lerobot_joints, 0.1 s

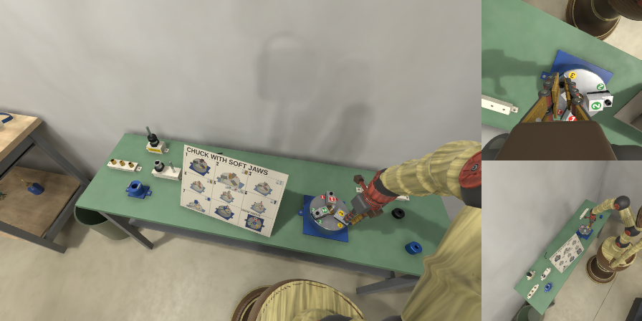R joints 19 1 41 108 1 30 134, 439 -140 118, 1 0 -100, -44 90 0, 11. Torso joints 319. Base. Camera 48 205 922, 58 12 -81, 21 -98 0
{"j1.pos": 19.2, "j2.pos": 0.9, "j3.pos": 41.1, "j4.pos": 107.8, "j5.pos": 0.7, "j6.pos": 29.8, "j7.pos": 133.9, "grip.pos": 8, "t1.pos": 319.5, "forward.pos": 0.0, "left.pos": 0.0, "turn_left.pos": 0.0}

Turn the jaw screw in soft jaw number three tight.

{"j1.pos": 19.2, "j2.pos": 1.0, "j3.pos": 41.1, "j4.pos": 107.8, "j5.pos": 0.6, "j6.pos": 29.8, "j7.pos": 133.9, "grip.pos": 39, "t1.pos": 319.4, "forward.pos": -0.1, "left.pos": 0.0, "turn_left.pos": 0.0}
